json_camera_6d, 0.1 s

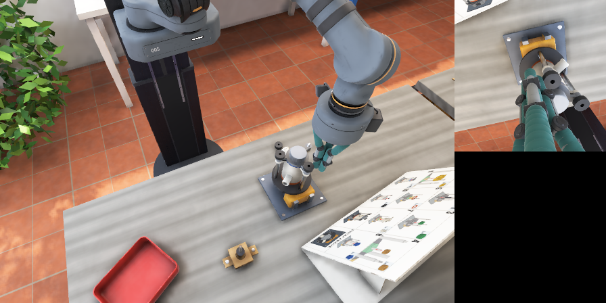R 226 31 661, 4 59 81, -60 66 -45, 2. Base. Camera 1581, -4 -58 -81
{"arm": {"position": [0.226, 0.031, 0.661], "rotation": [0.802, 0.465, -0.375, -0.596, 0.662, -0.455], "gripper": 0.002}, "base": [0.000, 0.000, 0.000]}

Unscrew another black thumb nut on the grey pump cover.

{"arm": {"position": [0.214, 0.021, 0.669], "rotation": [0.800, 0.470, -0.372, -0.599, 0.662, -0.451], "gripper": 0.000}, "base": [0.000, 0.000, 0.000]}
